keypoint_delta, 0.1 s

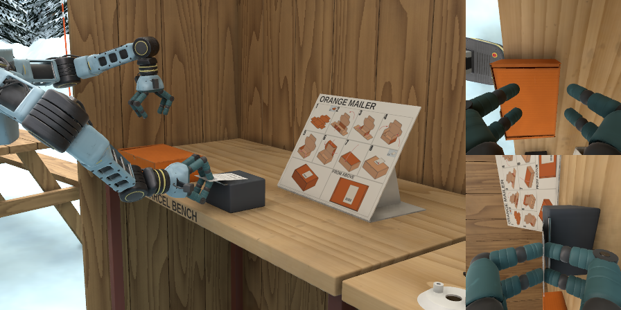R -54 346 1382, 83 8 55, -7 100 -4, 0, tips 19 -6 108, 19 6 108, -19 6 108, -19 -6 108. L -262 249 1832, 6 100 4, 81 -7 58, 57, tips 19 36 119, 19 -37 119, -19 -37 119, -19 37 119. Base. Camera 1289, 0 20 98, 100 0 0

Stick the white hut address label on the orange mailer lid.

R498450498500511500496520498t500504497i500494495m500494495r500506495 L499499500t500500500i500500500m500500500r500501500 B500500500
